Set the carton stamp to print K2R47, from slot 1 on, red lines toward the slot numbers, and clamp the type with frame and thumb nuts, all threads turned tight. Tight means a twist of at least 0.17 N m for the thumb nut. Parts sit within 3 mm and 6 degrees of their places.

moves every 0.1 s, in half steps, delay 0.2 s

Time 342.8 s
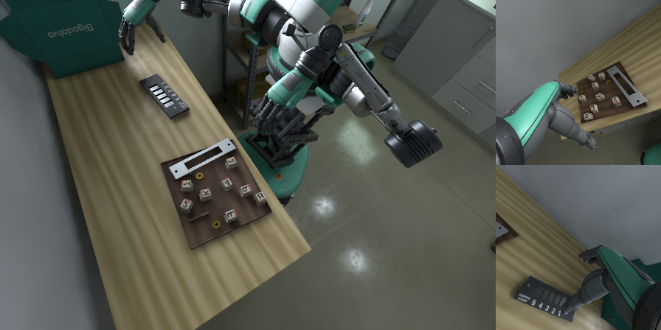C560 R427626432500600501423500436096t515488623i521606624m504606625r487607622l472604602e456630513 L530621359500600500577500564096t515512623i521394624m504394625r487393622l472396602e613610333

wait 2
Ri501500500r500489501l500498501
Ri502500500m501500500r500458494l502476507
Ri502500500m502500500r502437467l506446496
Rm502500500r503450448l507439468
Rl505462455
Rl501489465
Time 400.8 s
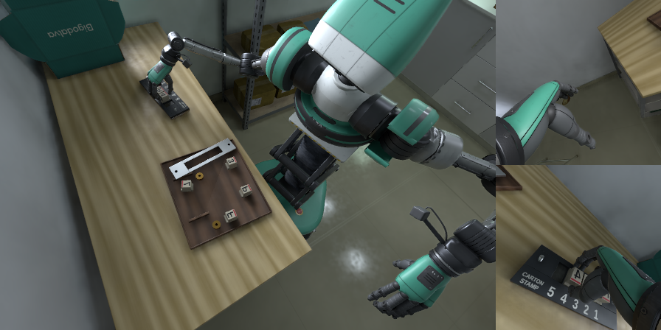C560 R428687439500600500424500435037t515521624i524573626m507573625r490540564l479539558e519672474 L602653258500600500572500569096t515512623i521394624m504394625r487393622l472396602e690624318

R512428486502496499500
R522412470500488500500
R536418449500466500500
R548432432500444500500
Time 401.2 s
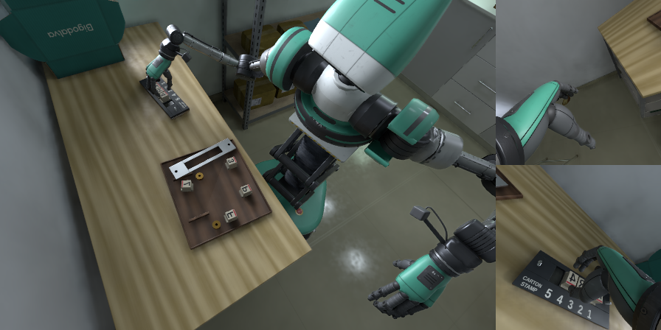C560 R429678438500600500425500434037t515521624i524573626m507573625r490540566l478539559e515671473 L602653258500600500572500569096t515512623i521394624m504394625r487393622l472396602e690624318

R555446424500432500500
R556456423500430500500
R557460420499430498500
R557460417499430498500
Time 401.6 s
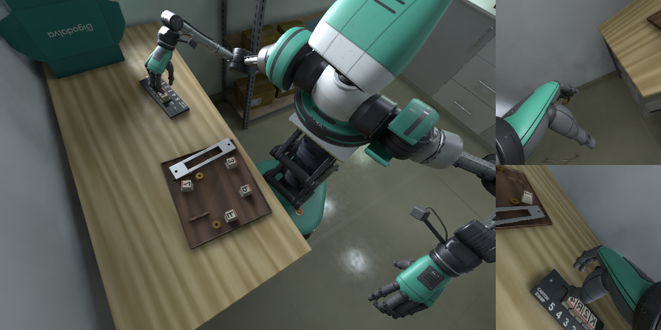C560 R438663424499600500453500412037t515521624i524573626m507573625r490540566l478539559e507664473 L602653258500600500572500569096t515512623i521394624m504394625r487393622l472396602e690624318

R556464416499430498500
R553470415499432498500
R544482417499438498500
R537492420497444500500e457442478
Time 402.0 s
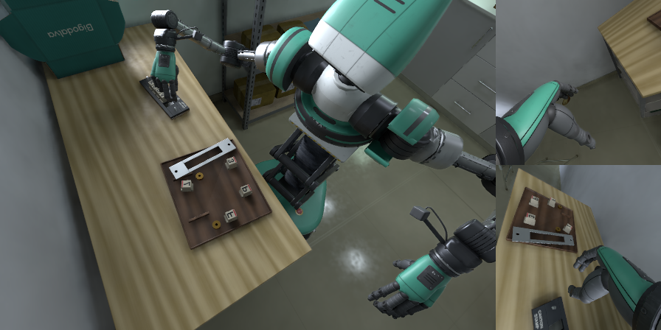C560 R450654406499600501503501400037t515521624i524573626m507573625r490540566l478539559e497655472 L602653258500600500572500569096t515512623i521394624m504394625r487393622l472396602e690624318

R528498425497448500500e458454467
R520506428497452500500e459478448
R514512430498454497500e461510424
R515518422499448498500e461524401
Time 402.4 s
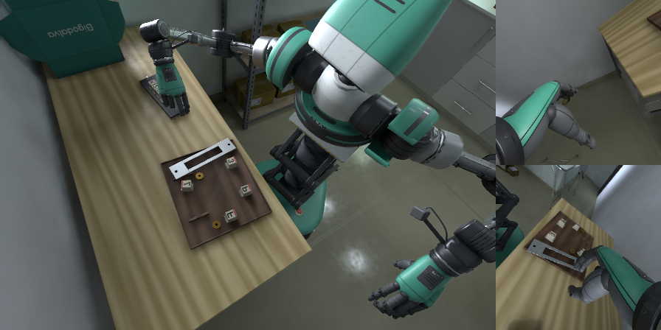C560 R458652389499600501545501411037t515521624i524573626m507573625r490540566l478539559e488642467 L602653258500600500572500569096t515512623i521394624m504394625r487393622l472396602e690624318

R512528409498440501500e462512390
R509534401498434501500e467492386
R508536400498432501500e474480383
R509538401498432501500e484472380
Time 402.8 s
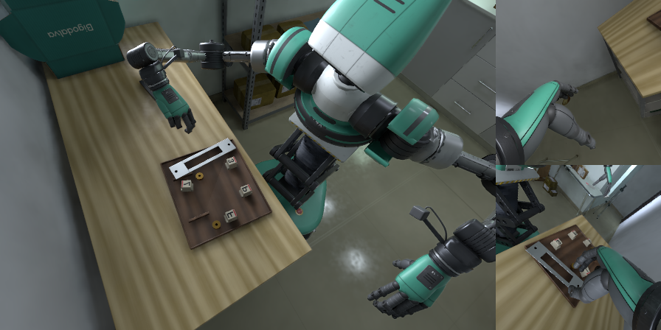C560 R461656372500600501577500436037t515521624i524573626m507573625r490540566l478539559e479644447 L602653258500600500572500569096t515512623i521394624m504394625r487393622l472396602e690624318

R510540403498432501500e495464377
R508546407498440501500e504458382
R508554413498452501500e515462389
R504554433498470501500e519476417
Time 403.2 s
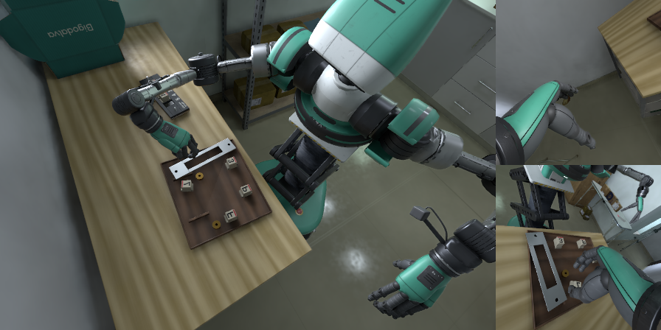C560 R463664350500600500598500482037t515521624i524573626m507573625r490540566l478539559e475638420 L602653258500600500572500569096t515512623i521394624m504394625r487393622l472396602e690624318

R501548466498488501500e512496457
R500538490
R500522500498500501500
R500510500
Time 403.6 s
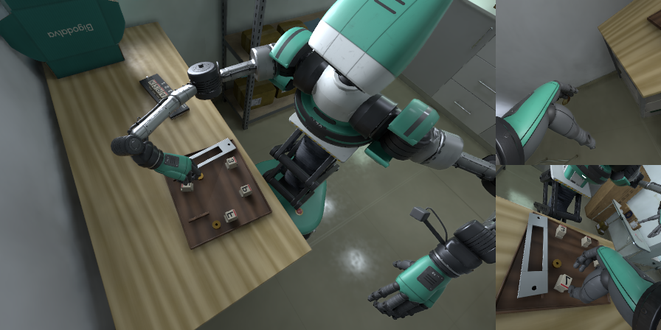C560 R464675336500600501600500507037t515521624i524573626m507573625r490540566l478539559e478633402 L602654258500600500572500569096t515512623i521394624m504394625r487393622l472396602e690624318

hold
hold
hold
hold
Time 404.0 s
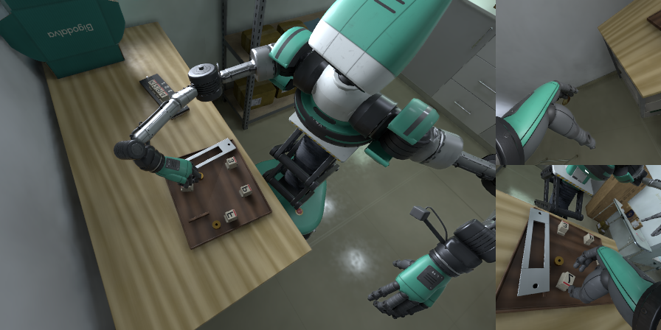C560 R464679336500600500600500507037t515521624i524573626m507573625r490540566l478539559e479634402 L602653258500600500572500569096t515512623i521394624m504394625r487393622l472396602e690624318

hold
R501516502
R503532500
R500538500
R500536500t500503500i500497500m500497500
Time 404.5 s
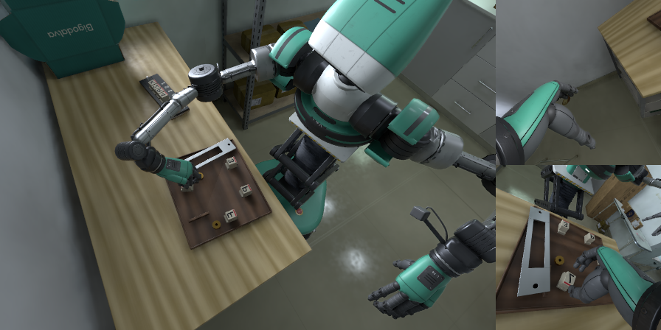C560 R464681336500600500600500507037t515521624i524573626m507573625r490540566l478539559e479635402 L602653258500600500572500569096t515512623i521394624m504394625r487393622l472396602e690624318

R500528500t500508500i500491500m500491500
R500518500t500502500i500499500m500499500
Rt501509498i499496499m499496498r500500499l500500499
Rt502516496i499494498m499494497r500500497l501500497
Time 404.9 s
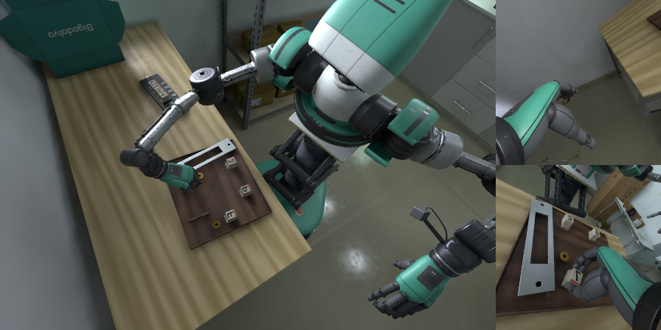C560 R464688336500600500600500507029t515524624i524568626m507568626r490540566l478539559e479638402 L602653258500600500572500569096t515512623i521394624m504394625r487393622l472396602e690624318

R500502500t502521494i499490497m499490496
Ri499490497m500491497r500500497l501501497
Ri499489497m500490497r500500497l501501498
Rl500501498
R500496500r500500497l500500498
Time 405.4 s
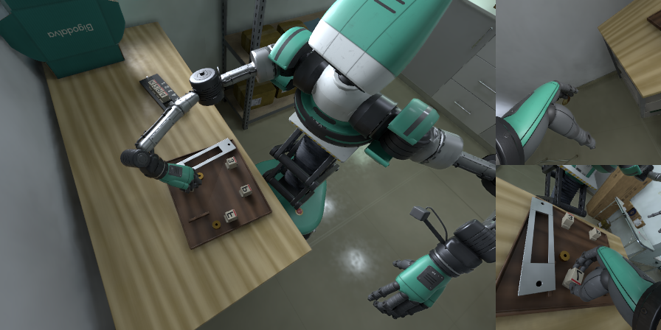C560 R464688336500600500600500507026t515527624i524568625m506568624r490540563l479539556e479638402 L602653258500600500572500569096t515512623i521394624m504394625r487393622l472396602e690624318

R500480503l500500498
R498458504500502500500r500501497l500501498
R495432517500504500500
R492418535500510500500e481472543
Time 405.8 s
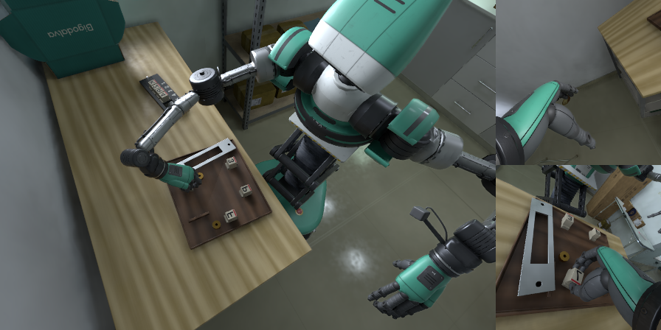C560 R464687336500600500600500507026t515527624i524568625m507568625r490540559l479540553e479638402 L602654258500600500572500569096t515512623i521394624m504394625r487393622l472396602e690624318

R482434558500532500500r499501499l500501499e474482584
R475460578500554497500e477498617
R473480585500566497500e489504631
R473490585500568497500t501520494r500501499l500500499e500502630
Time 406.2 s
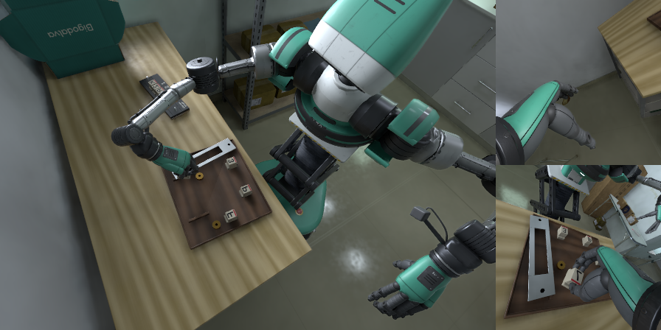C560 R462672343499600500600501495026t515527624i524567625m507568625r490541557l478541552e475633412 L602654258500600500572500569096t515512623i521394624m504394625r487393622l472396602e690624318

R473496582500566497500e512496628
R473500582500566500500
R473500582500566500500
R473498582499566498500
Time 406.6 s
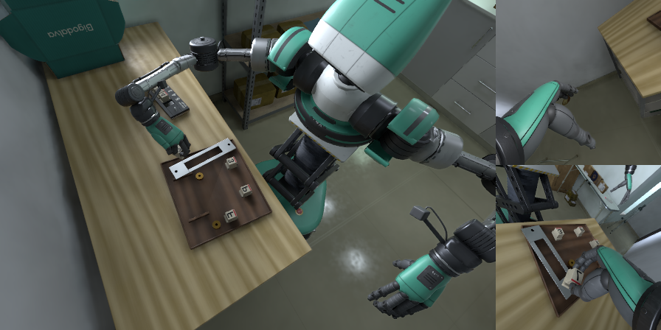C560 R456670361500600500585500448026t515527624i524567625m507568625r490542556l478542551e475633441 L602654258500600500572500569096t515512623i521394624m504394625r487393622l472396602e690624318

R473498582499566498500
R473500582502566499500
R473500582502566499500
R473500582500566500500
